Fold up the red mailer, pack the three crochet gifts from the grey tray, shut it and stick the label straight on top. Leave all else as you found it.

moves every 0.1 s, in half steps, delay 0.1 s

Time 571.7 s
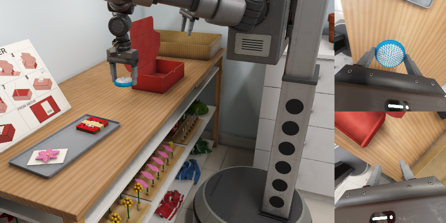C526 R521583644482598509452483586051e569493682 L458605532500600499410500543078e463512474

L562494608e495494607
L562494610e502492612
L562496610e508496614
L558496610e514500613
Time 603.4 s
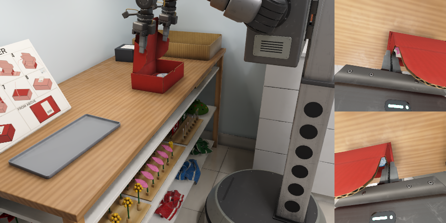C526 R496588624485599508540499592003e554500651 L472588573484599507545501589002e484500511

R534532482519506544500e505508512 L535532486523494542500
R535538484523502546500 L535538484523500546500
R531540487523500546500 L531540487521500548500e519508566
R525540489521500544500e449522437 L525540487521500544500e537504599
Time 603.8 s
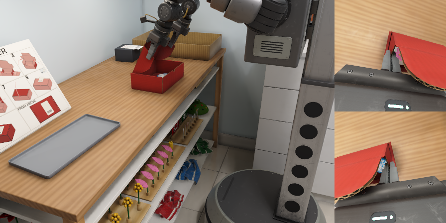C526 R502594621455587521544501590003e555501653 L478594570455587521541499591002e483502510

R519538490518500540500e437514400 L521538490518500540500e556508625
R513530495515502531500e440510388 L515532492515500531500e561516620
R508520495510500521500e453510402 L510522495510500521500e559516598
R504510498507500511500e474508442 L504512498505500512500
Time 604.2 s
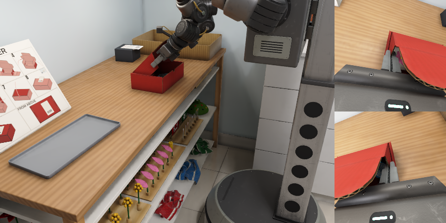C526 R506601619435569531544502590003e544505637 L482601569435569531542499591002e492504532

Re489504477 L502504500
hold
hold
hold
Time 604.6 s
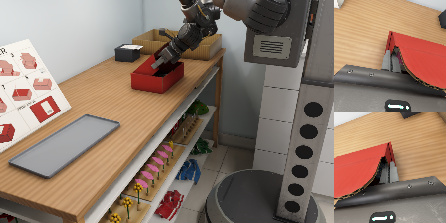C526 R506602619432567531543501590003e540506630 L483602568433567531542499591002e497505540

R498498500500502500524
hold
R500500500
hold
hold
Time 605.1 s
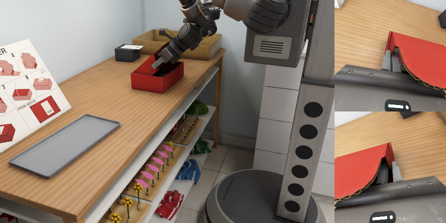C526 R506602619433567532544501590021e540506630 L483602568433567531542499591002e497505540

hold
R508496495e497488486
R523492488498500498500e496470458
R538492482497500492500e500462458
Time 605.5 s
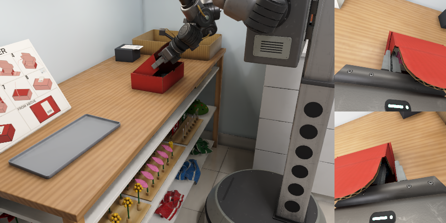C526 R507602618433567532544501590027e540505629 L483602568433567531542499591002e497505540

R546498479494500485500e509470487
R543504491492500483500e515480525
R532506517493500487500e520496554
R528502553495500488500e540506612
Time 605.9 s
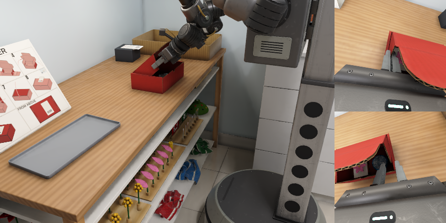C526 R515601615438573529544501590027e541499625 L483602568433567532542499591002e497505540

R532498589492500485500e586508680
R525490604489496477540e633504711
R501480588487486469540
R477468565484478463540
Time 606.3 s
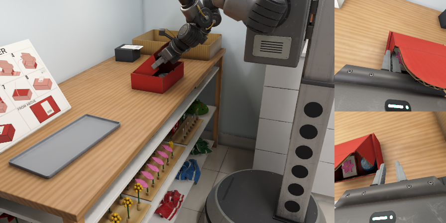C526 R521601630447581525544500590027e557500655 L483602568433567531542499591002e497505540

R453460551479464456540
R434460545471450453540
R418472523461446458538
R409490494458450466500
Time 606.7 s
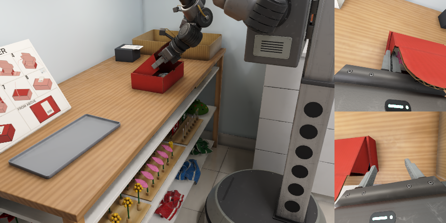C526 R512594642470595503522504597085e576500674 L483602568433567532542499591002e497505540

R399500460455454475500e400534432
R389500425452458483500e384546408
R390502393453462491500e381556388
R403510364460470498500
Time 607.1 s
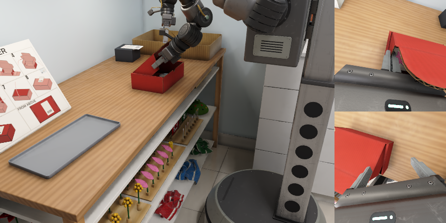C526 R492593636494594466493534594109e559507662 L483602568433567531542499591002e497505540

R418518350468478503500
R435526360479486506500
R450534387485490506500
R477542432
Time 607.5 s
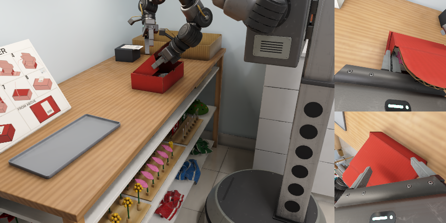C526 R475596608502583445477554581109e541520640 L483602568433567531542499591002e497505540

R497546470 L500500500502500500524
R509536491 L500500502
R510522497 L506498499500500500500
L519494492500500498500e526480521
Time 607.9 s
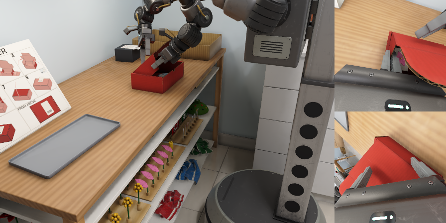C526 R473604599503581442475557578109e538527635 L483602568433567532542499591012e497505539

L534490482497500494500e539466528
R502504500 L544496479495500487500e525466509
L548494481490500479514
L559470490484500467500
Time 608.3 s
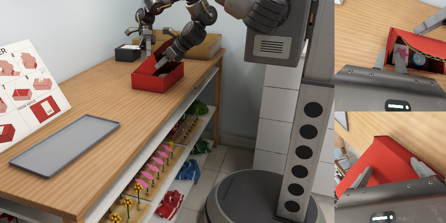C526 R473605598502581442475557578109e539528637 L489601566436570531542498591026e502500543

L571440504482500464500
L569420525487500473500
L561420542
L550424555498500496500
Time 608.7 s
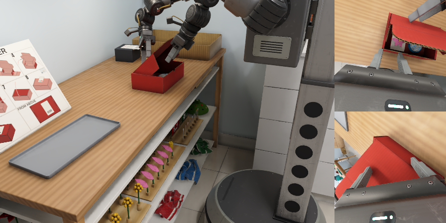C526 R473605598502581442475557578109e539528637 L501591566451584523541499591040e502485532

L541432562
L530442571502500502500e552462515
L522450578505502506500e553474527
L514460577505502508500e548484531
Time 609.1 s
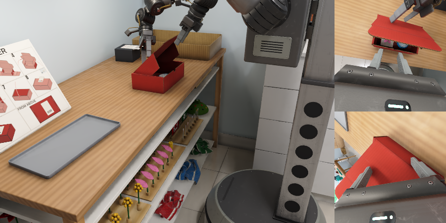C526 R473605598502581442475557578109e539528637 L510577578452585522541499591040e513474533

L509470563503500508500e537494528
L504484534503500506500
hold
L498498500
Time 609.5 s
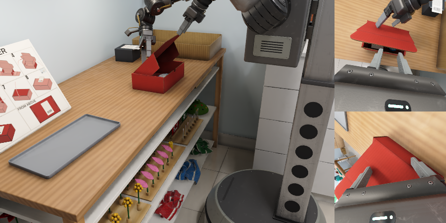C526 R473605598502581442475557578109e539528636 L512571591448582524541500591040e521473539

hold
hold
L489504507
L472508517498498500500
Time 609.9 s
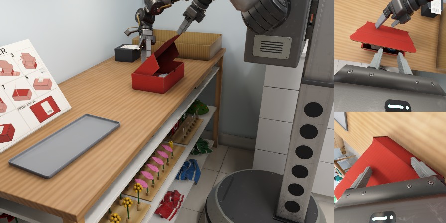C526 R473605598502581442475557578109e539528637 L512571591448582525542499591040e521472539

L470510519
L483514512
L496516502
L504518500
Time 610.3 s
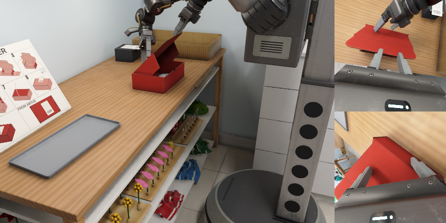C526 R473605599502581442475557578109e539528637 L507573594448582523541500591040e519475540

L508526497502500502500
L506532497502500504500
L504536498503500506500
L502540498503500508500
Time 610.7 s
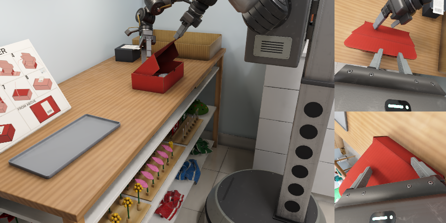C526 R473605599502582442475556579109e539528637 L509576593447581524541500591040e519478543

L498544500503500510500
L494548501503500510500e494550537
L488550503503500508500e477564533
L486550503e474560525
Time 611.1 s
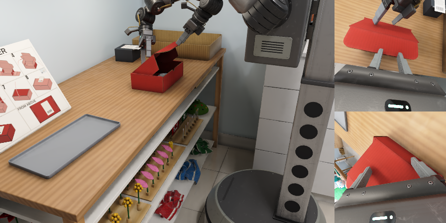C526 R473605599501582443473555579110e539527636 L511584592442578525541500591040e521484550

L483546506
L481544506
R506506495504496500500 L481548506500500500500
R508508495510490501500 L483556506497500494500
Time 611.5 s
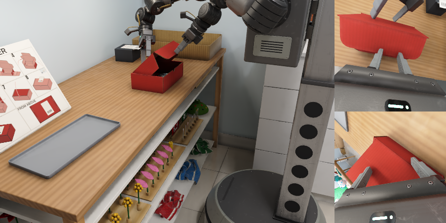C526 R473605599501582442474556579110e539527637 L509593593442577526541500591040e517494554

R509512493514486502500 L481552506497500490500e459548492
R509516493519486506500 L475542509495500488500e452542481
R509518493521488508500 L481532506495500490500
R509520493523488508500 L492524501497500492500
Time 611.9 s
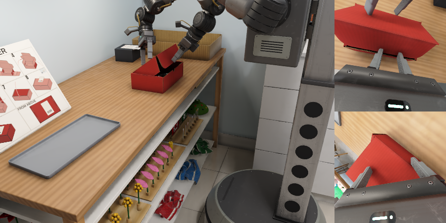C526 R474606598503587450466548581109e538524634 L506603595446581524541500591040e511503553

R509520493521490508500 L504516498
R510522495521492508500 L506508495500502496500
R508522495517496506500 L515498492
R508524495515496504500 L525490487
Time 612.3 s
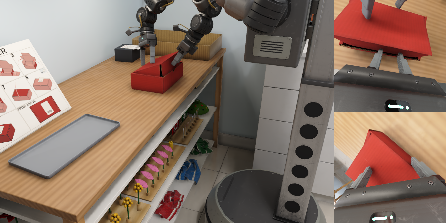C526 R475609598499593464458533585109e538520631 L507607595450583523541500591040e508506552

R506524495510498503500 L528484481500500500500e523474508
R504522498506498503500 L521478474e520466502
R504520498 L511478471e509468493
R502518500502500500500 L505484469
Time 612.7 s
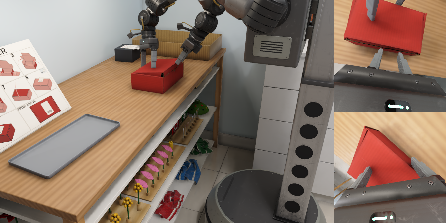C526 R476612597497596471455525586109e537520630 L511603591450584523541500591040e511501553

R502518500 L500490478
R500516500
R500512500
hold
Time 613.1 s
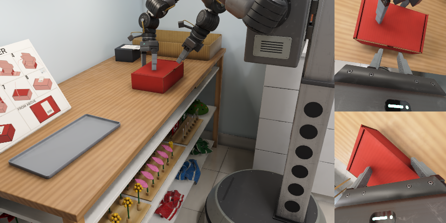C526 R476615597497596471455524586109e537521630 L512601586450584523541500591040e511498551

L500500500
hold
hold
R496486502 L489492487505494491488
R490464505502502500500 L475484473510488483500
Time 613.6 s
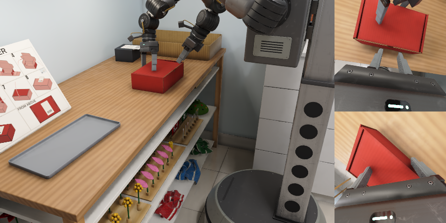C526 R476615597497596471455525586109e537522630 L512601586450584523541499591040e511498551

R487444509506510499500 L464476460515482474500
R490436515512520497500 L461476456517478470500
R497438525516534498500 L460478460516472466500
R506444534516544500460 L459484470516468464500
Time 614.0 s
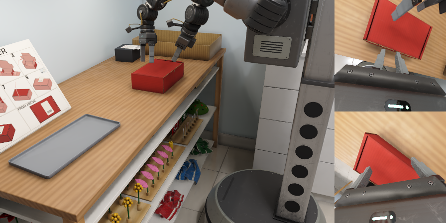C526 R474604600496597477464520591109e537515628 L505596579463589526526483595028e497495534

R526460552511548505460 L458492482518460462500
R543474568501550510460 L455498493518452458500e451526403
R564484588494552515460 L448500502515440454500
R577486602488556517469 L444500506515432450500
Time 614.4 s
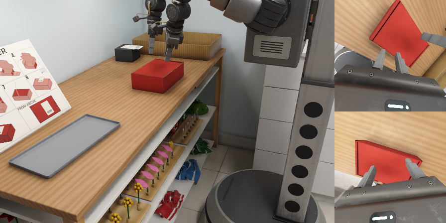C526 R480597611485598485497515599075e544507639 L495595575481594529490469595028e484499511

R580488608482558520500e619502652 L441500508512424446500
R570488605478558520500 L439500509508422447500
R547490602472560521500 L441498510503424449500
R525492600468564522500 L447500510499432454500
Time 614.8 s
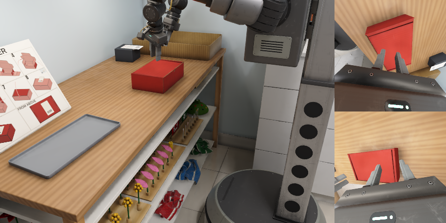C526 R494594632464592483533529590051e567507670 L483595577500595530434478571028e478507498

R501494606460568524500 L455500511498442460500
R483494606456566525500 L467502508497456470500
R471496602452560523500e577560544 L480500504498476484500
R464496596452552521500
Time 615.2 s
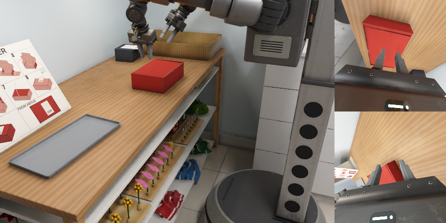C526 R494593654441579481561558554051e589519686 L475595579513594531409499541028e476514497

R455502591452544519500
R449508590452540517500
R441516585454534517500
R436520579457528515500
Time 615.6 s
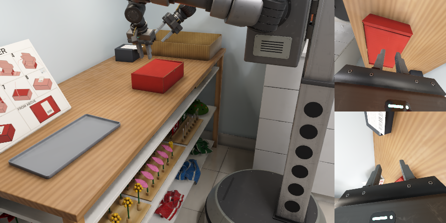C526 R485594673426563478563577510051e597531691 L475595579514594531408500540028e476514497

R441520565463522512500
R451516549471516509500
R471510527485508506500
R489502507494502503500
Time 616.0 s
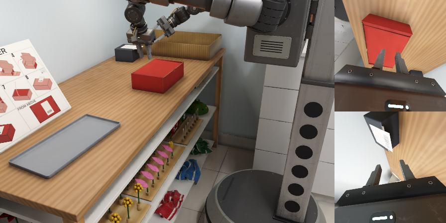C526 R474597686418552475556581482051e591542688 L474595579514594531409500540028e476514497

hold
hold
hold
hold
hold
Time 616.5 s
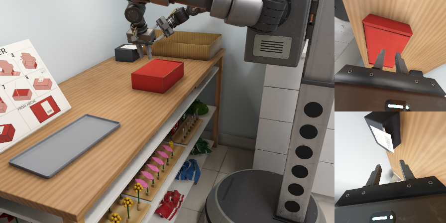C526 R473597686418551475556581481051e590543688 L474595579514594531409500540028e476514497

R500500498
hold
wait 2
R477532507
R453560515
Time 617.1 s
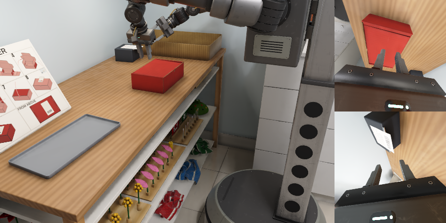C526 R473598686418551475556581482051e590543688 L474595579514594531409500540028e476514497

R440564519
R440540521
R453518515
R469506509
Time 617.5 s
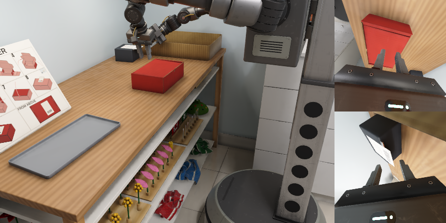C526 R461609689418551474556581482051e576551679 L474595579514594531409500540028e476514497

R485500508
R494500505
hold
R500498500500500500460
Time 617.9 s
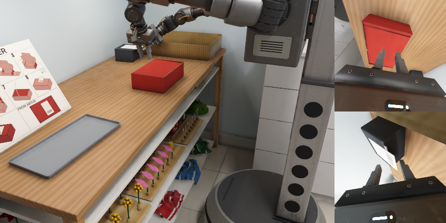C526 R458609691418551474556581482051e569553674 L474595579514594531409500540028e476514497

R500498500500500500460
R500498500500500500460
R500500500500500500460
R500500500500500500467
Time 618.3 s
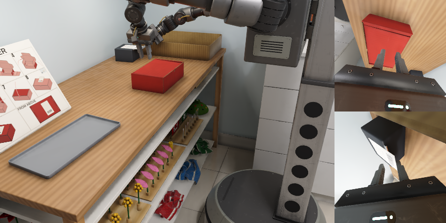C526 R459609690418551474556581482027e569553674 L474595579514594531409500540028e476514497

hold
R496502498
hold
hold
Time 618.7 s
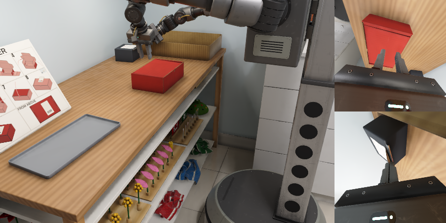C526 R458608691417550474555581482000e569553674 L475595579514594531409500540028e476514497

hold
R504494496
R508478495
R513452493
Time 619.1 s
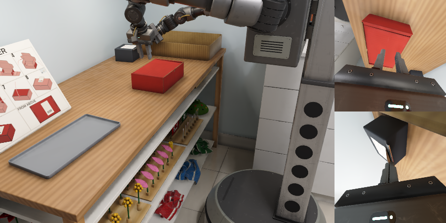C526 R458607691417550475555581482000e569552674 L474595579514594531409500540028e476514497

R521432492
R531424491e549442541
R543430485
R553452468500500500500
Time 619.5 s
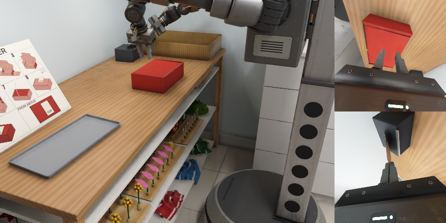C526 R463594689418551475556581482000e577544681 L475595579514594531409500540028e476514497

R563474445500500502500
R570490418500500502500
R573492396500502504500e576494530
R571494378500502504500 Le502492500
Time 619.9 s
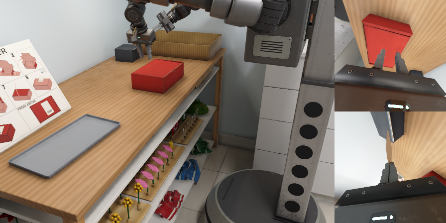C526 R476589677417550476555582481000e593538689 L475595579514594531409500540028e476515497

R568496368500502504500
R558494369502504504500
R551502374502504504500
R539502375500502504500
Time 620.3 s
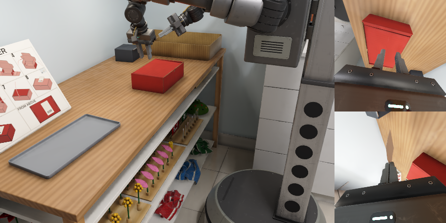C526 R489588651415548480552584481000e603538692 L475595579514594531409500540028e476513497

R529506372500502504500
R520506369500502504500
R516508368500504504500
R512508370500504504500e409530459
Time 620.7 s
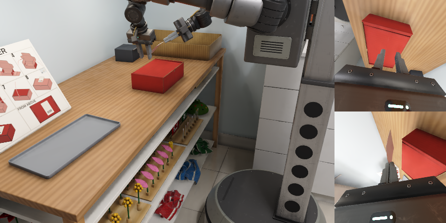C526 R495589625413546481549585481000e596542690 L474595579514594531409500540028e476514497

R507510379502504504500e402528450
R504508401502502504500e418526452
R504506425e439522458
R503504457e465514476
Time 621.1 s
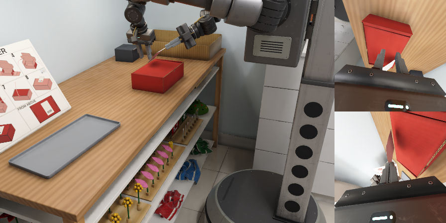C526 R496591602411544484546587480000e578548681 L474595579514594531409500540028e476513498

R502502484e487508489
Re500504498
hold
hold
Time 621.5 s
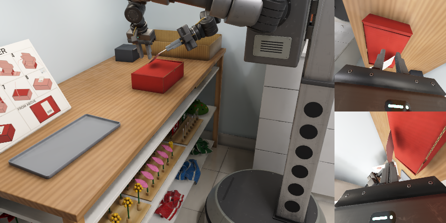C526 R497591599411543484546587480000e573550678 L474595579514594531409500540028e476513498

hold
R502514502
R504528504e520546500
R508536501e524558499
